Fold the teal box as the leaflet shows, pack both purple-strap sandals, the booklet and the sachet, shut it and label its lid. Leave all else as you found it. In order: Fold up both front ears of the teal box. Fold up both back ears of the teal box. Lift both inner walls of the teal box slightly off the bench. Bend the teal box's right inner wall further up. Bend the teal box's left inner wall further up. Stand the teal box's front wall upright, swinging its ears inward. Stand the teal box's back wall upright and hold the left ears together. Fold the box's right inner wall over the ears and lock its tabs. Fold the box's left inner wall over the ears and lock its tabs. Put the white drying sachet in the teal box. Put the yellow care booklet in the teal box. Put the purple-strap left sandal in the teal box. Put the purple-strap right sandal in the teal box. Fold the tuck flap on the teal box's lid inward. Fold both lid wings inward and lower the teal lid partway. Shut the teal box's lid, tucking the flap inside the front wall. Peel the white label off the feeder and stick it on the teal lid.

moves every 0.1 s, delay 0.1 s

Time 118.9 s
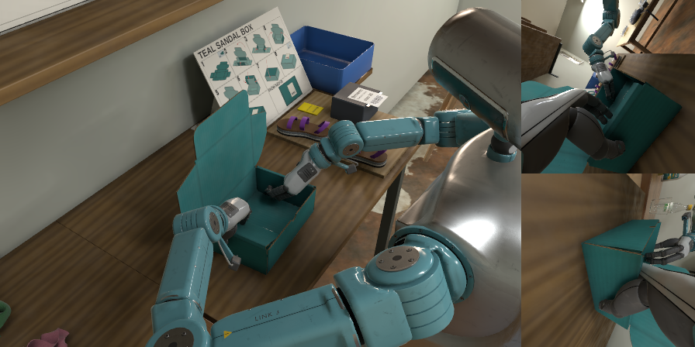C539 R515704491444564552445519418007t515543624i521566624m504564625e622668503 L489696443480592535446520418045t515484624i521423626m504424626e480649337

L496514506500494524500i500502500
L496513505503495521500i500502500
L496512504504496517500t499498500
L497508503503498511500
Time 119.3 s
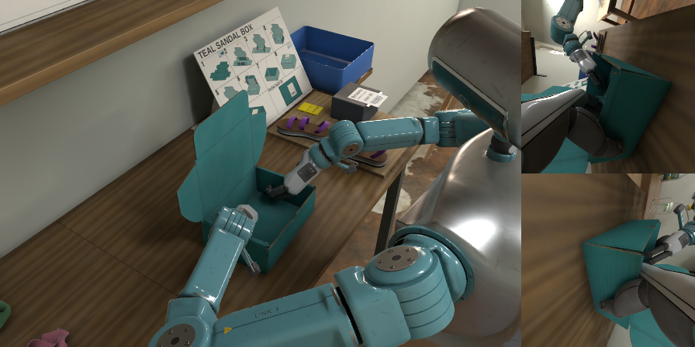C539 R515704491444564552445519418007t515543624i521566624m504564625e622668503 L486701445451580535449506414045t515484625i521424625m504424626e482654339

Lt500497499
Lt500497499
Rt501507498
Lt500498499m500503499
L500502500501500501500t500499500i500499500m500506499
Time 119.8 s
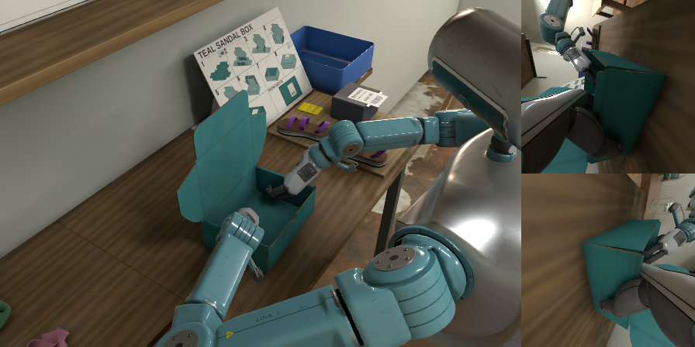C539 R515704491444564552445519418007t515543624i521566624m504564625e622668503 L486702445448578535449505414044t515483624i521424625m504424626e482656339

L500503499501500502500
L500503498m500505500
L499503498501500501500m500504500
L498502498m500504500
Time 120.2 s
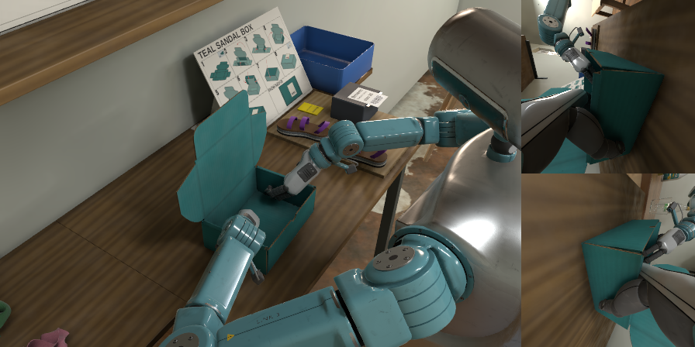C539 R515704491444564552445519418007t515543624i521566624m504564625e622668503 L486702444447576536449505414042t515483624i521423625m504430625e483657337

L498502498500500501500t501494499i500503500m500501500
L498502498t502478496i500513498m500506498
L498502497500500501500t501482496i500511498m500505498
L498502497t501484497i500512498m500507498
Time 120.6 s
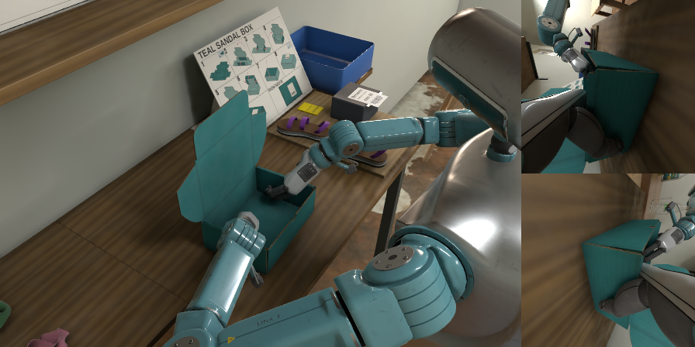C539 R515704491444564552445519418007t515543624i521566624m504564625e622668503 L485703443446575537449505414030t515475623i521428625m504433625e483657336

L500501499501500501500t501486497i500509499m501506499
L500501499t502486497i500509499m501506499
L499502499t502485496i499510498m500507499
L499502498501500500500t503483495i499512497m500509498
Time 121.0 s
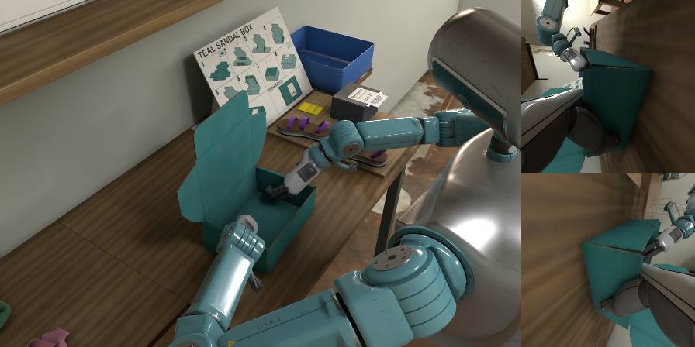C539 R515704491444564552445519418007t515543624i521566624m504564625e622668503 L485703442445574537449505414020t515470623i521433625m505436624e484657335

L498502498501500501500t503482494m500509497
L498502498t504481494i500513496m500510496
L498503498500500501500t504481494i500513496m500511496
L498504498502500504500t504481494i500514496m501512496
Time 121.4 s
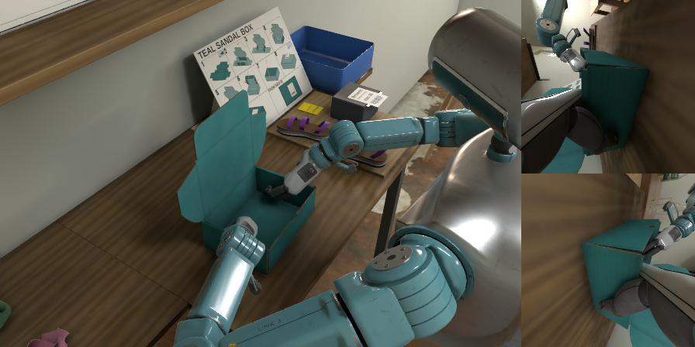C539 R515704491444564552445519418007t515543624i521566624m504564625e622668503 L484704441444573538448505415016t514467622i521435624m504437625e484657333

L499505498504500507500t505480493i499515495m501513495
L499506499504499507500t505480493i499516495m501513495
L499509499504500506500t505478492i499516495m500514494
L499509498503500505500t505476491
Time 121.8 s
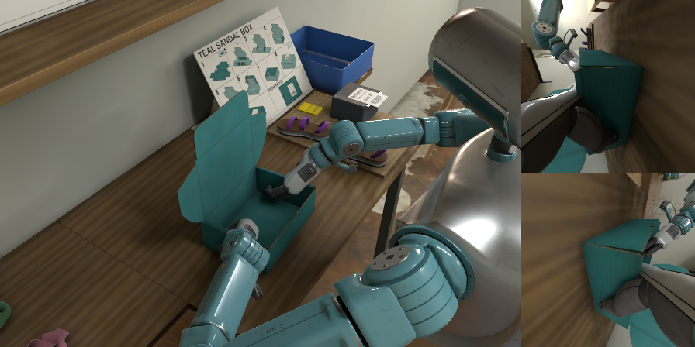C539 R515704491444564552445519418007t515544624i521566624m504564625e622668503 L484704441439568541449505414011t515466623i521439624m504440625e486660332

L499510498t503474490i499514495m500511496
L499510498502501504500t503474488i499514494
hold
Lt504473488i499515494m501511495
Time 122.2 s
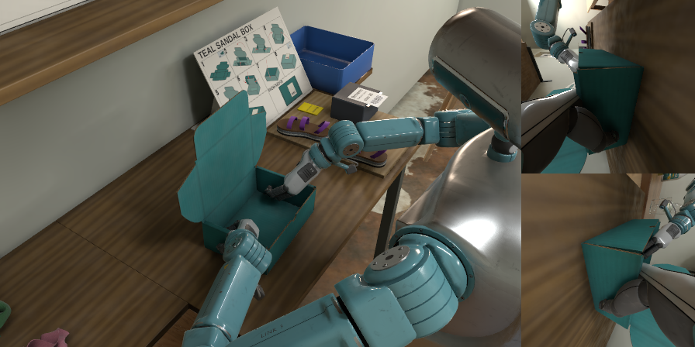C539 R515704491444564552445519418007t515544624i521566624m504564625e622668503 L484704441438568540449505414008t514465623i521441624m504442625e486660332

Lt505472487
L499510499t504475489i499513495m501510495
L499512499t504478491i500510496m500508496
Lt503481493i500508497
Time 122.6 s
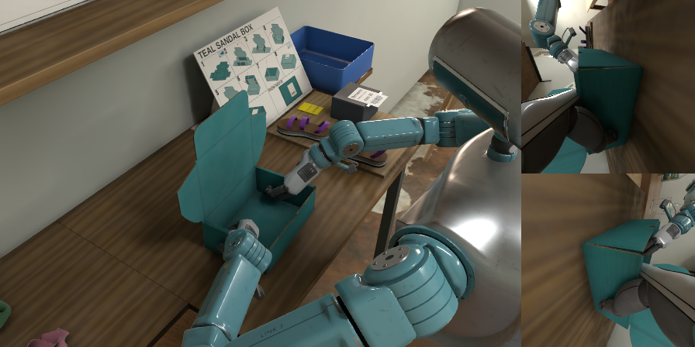C539 R515704491444564552445519418007t515544624i521566624m504564625e622668503 L484704441438568540449504414007t514465623i520442623m504442625e486660332

L499513499502502505500t503483494i500507497m500507497
L499514499500502507500t503484494i500506497m501506497
L499515500497502508500t503485495i500505498
L500515500495502509500t503486495
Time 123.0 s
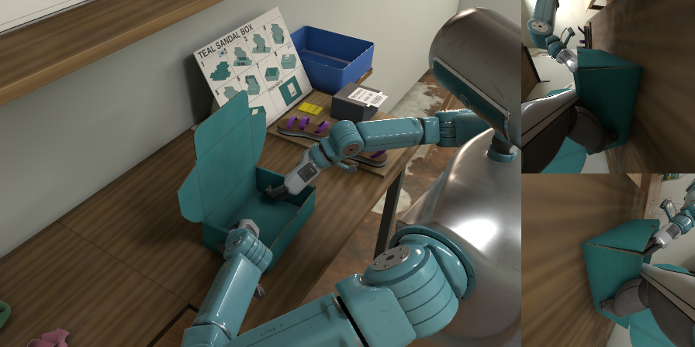C539 R515704491444564552445519418007t515544624i521566624m504564625e622668502 L484704441437568538449500414007t514465622i520443623m504443625e485660334

L500515500495502510500t503487496i500503499m500504498
L500515501497502509500
L500515500498501507500t503488496
Lm500502499
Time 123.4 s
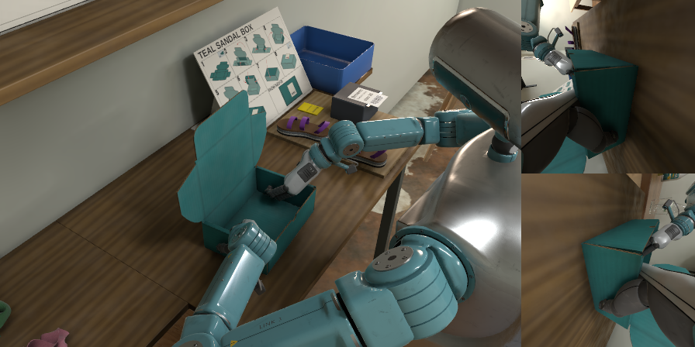C539 R515704491444564552445519418007t515543624i521566624m504564625e622668503 L484705441433567532449489415005t513465623i520444623m505445624e484660338

Li500502499
hold
hold
hold
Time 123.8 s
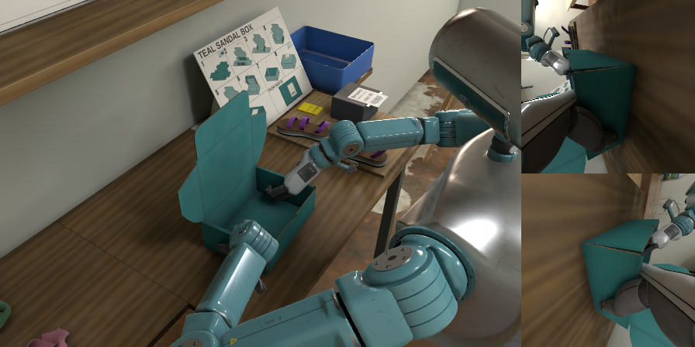C539 R515704491444564552445519418007t515543624i521566624m504564625e622668503 L484705441432566531449488415005t513465622i520444622m504445624e484660338

L500513500501501504500t503489497i500501500
L499513499500501505500t503492498i500499501m500501500
L499513499499501505500t503494499i500498501
L499513499499501505500t503495499i500498501m499500500
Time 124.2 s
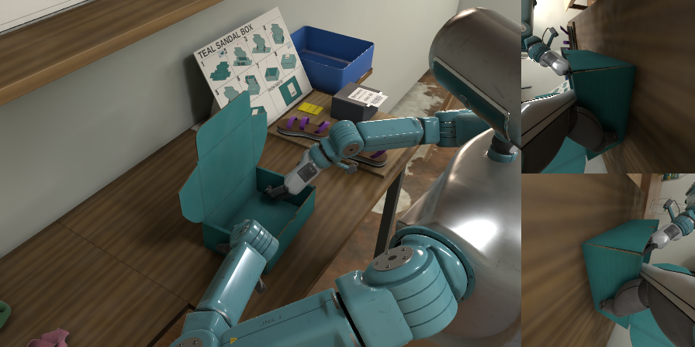C539 R515704491444564552445519418007t515544624i521566624m504564625e622668503 L484705441432566530449486415007t514465623i521442623m504445624e484660339

L499512499499501506500t502493499i500501500m500502500
L498512498499501506500i500501500
Lt502494499
hold
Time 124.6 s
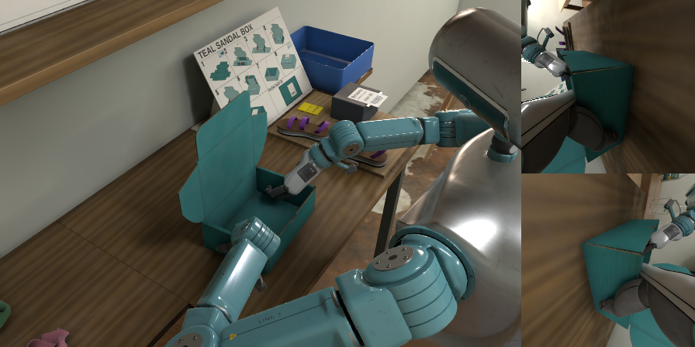C539 R515704491444564552445519418007t515544624i521566625m504564625e622668503 L484705441431566529449482416006t514465624i521442624m504445625e484659340

hold
Lm500502499
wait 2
R500503500t501503499m500499500 L498510498t501497499m500501500
R500501500t500501500i500500501m500499500 L498508498t500499500m500500501
R500499500t500499500i500501500m500501500 L498505498t500501500i500499500m500499500
R500495500500499501500t500498500i500502500m500502500 L498502498t500502500i500498500m500498500
R498488500495498501500t500498500i500503500m500503500 L498500498t500503500i500497500m500497499
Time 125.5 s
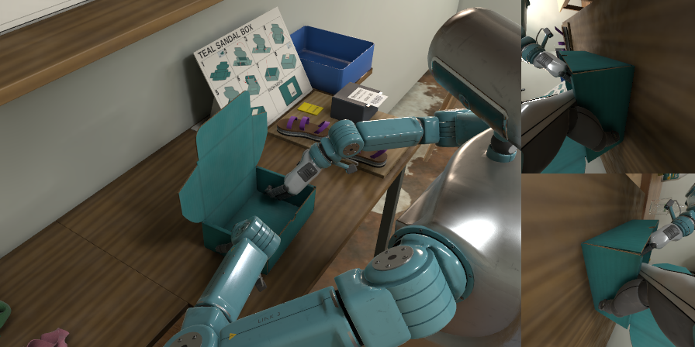C539 R515704491444564552445519418009t515542624i521567625m504565625e622667503 L484705441430566528449482416008t514466624i521441624m504444625e484659340

R497481500490497500500t500497500i500503500m500503500 L498497499t500503500i500497500m500497500
R497476500487497499500t500487500i500509500m500508500 L500490500503500499500t500509500i500490501m500488500
R498471500486497497500t500479500i500513500m500512500 L501484500504499495500t501512500i500486501m500484500
R500465501484499495500i500510500m500509500 L502479500505498492500m500486500e496487494
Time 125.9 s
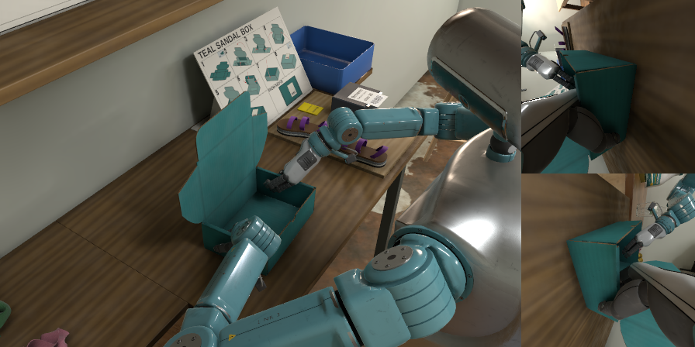C539 R514695490443571540449507415022t515535624i521574625m504571625e621661506 L484702440431566530449484416021t514472624i521435624m504436625e483658338

R506462501483502493500i500504500m500503500 L501476500504498489500i500494501
R523467501484507492500i500499500m500498500 L500470500503498486500
R540476502485512491500i500497500m500497500 L500465498502498484500
R551482503486515491500t501499500i500496500 L502462488500498481500t500501501
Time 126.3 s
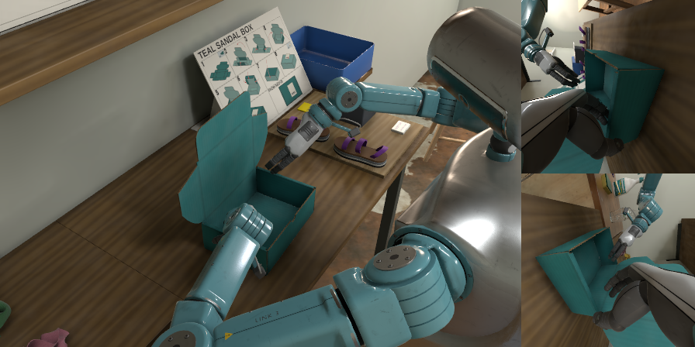C539 R521681490453584525443493418043t514520624i521580625m504576625e626654510 L485691440442576531450498413039t515480624i521426626m504426625e481650335

R554484502486516492500i500496500e548482506 L504464477498498479500
R554485502486516492500i500496500m500499500 L506469465497497477500
R554485502487516491500 L507473456495496476500
R554486503487516491500 L508476452494496476500
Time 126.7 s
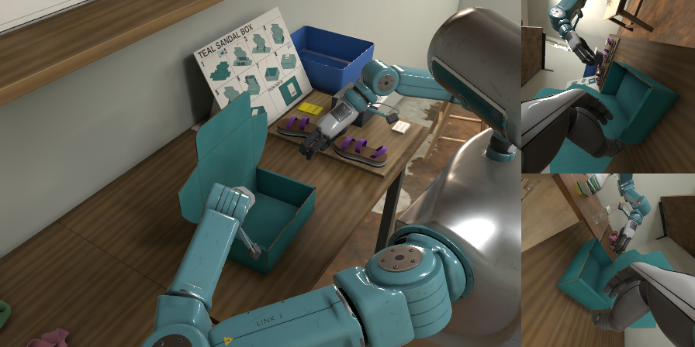C539 R544674491468593517425486436040t515520624i521575625m504575625e647646511 L488677429467591527455510411040t515481625i521426626m504426625e482639322

R551487503487515492500 L508478454494497478500
R532492501492509494500 L506487471496498486500
R512498500497503497500 L502496490
hold
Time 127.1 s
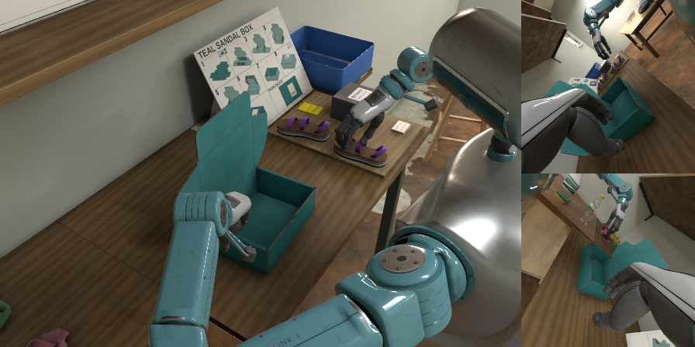C539 R561669491479597508414485451040t515520624i521574625m504574625e661639508 L492669413490597520462515409040t515481625i521426626m504426625e486634312

R499501501
hold
hold
L500501499
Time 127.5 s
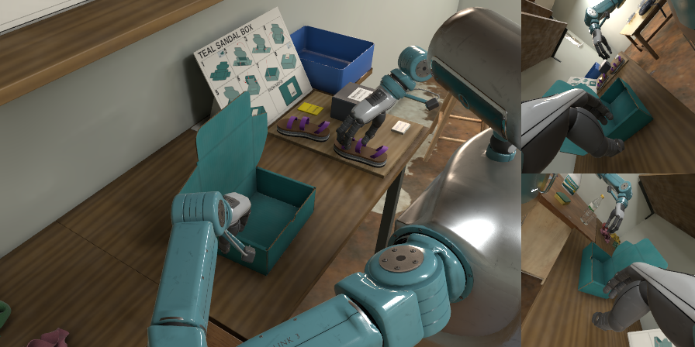C539 R561670491479598507414486451040t515520624i521574625m504574625e661639508 L491670413490598520462515409040t515481625i521426626m504426625e486634312

R501501500
hold
hold
hold
